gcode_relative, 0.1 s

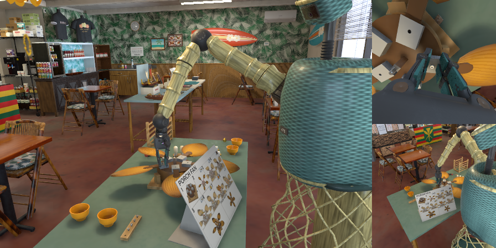R 688 -367 894, 0 0 -100, 100 8 0, 22. Base. Camera 752 985 1491, -14 -95 -27, -99 15 -2

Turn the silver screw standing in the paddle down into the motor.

G91 G1 X-1.1 Y-1.2 Z-0.1 A-0.1 B0.1 C4.2 S21.9
